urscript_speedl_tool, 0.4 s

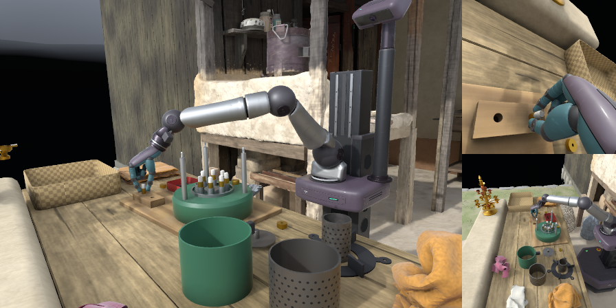R -296 290 990, 0 100 0, -97 0 -24, 3, tips 15 34 125, 16 59 126, 6 44 69, -10 40 62, -21 39 56. Base. Camera 347, -1 19 98, 100 4 0

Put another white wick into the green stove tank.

speedl(in_tool([0.027, -0.027, -0.109, 0.00, 0.00, 0.00]), a=5)
rq_move(254)
set_thumb([0.000, 0.000, 0.000])
set_index([0.000, 0.000, 0.000])
set_middle([0.000, 0.000, -0.007])
set_ring([0.000, 0.001, -0.006])
set_little([-0.002, 0.003, -0.007])
set_base([0.000, 0.000, 0.000])
